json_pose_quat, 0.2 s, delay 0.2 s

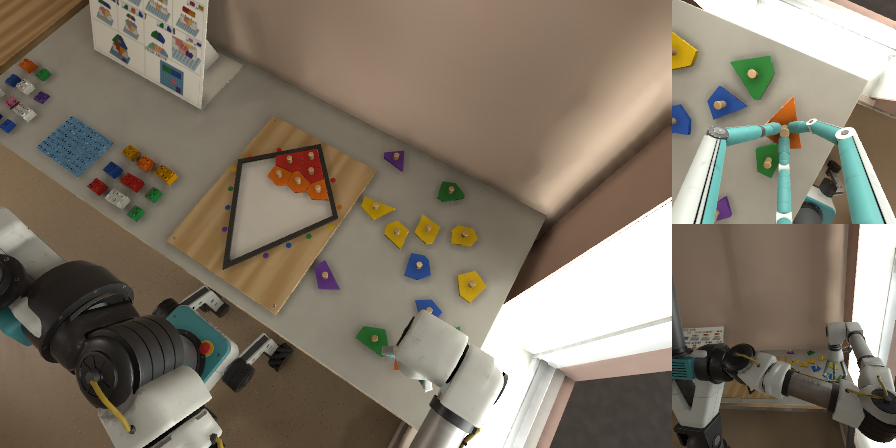R 363 -530 65, 8 -3 -100, -99 6 -8, 9, tips 0 -11 199, 10 6 199, -9 5 199. Base. Camera 207 -473 941, 31 25 -92, 60 -80 -1
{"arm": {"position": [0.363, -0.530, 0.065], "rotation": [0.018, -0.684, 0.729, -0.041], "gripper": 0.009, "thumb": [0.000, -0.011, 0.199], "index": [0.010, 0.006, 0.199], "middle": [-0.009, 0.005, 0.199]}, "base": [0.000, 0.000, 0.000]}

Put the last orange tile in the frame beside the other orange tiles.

{"arm": {"position": [0.396, -0.424, 0.081], "rotation": [0.028, -0.876, 0.480, -0.032], "gripper": 0.000, "thumb": [0.000, -0.004, 0.196], "index": [0.001, 0.001, 0.196], "middle": [0.000, 0.000, 0.196]}}
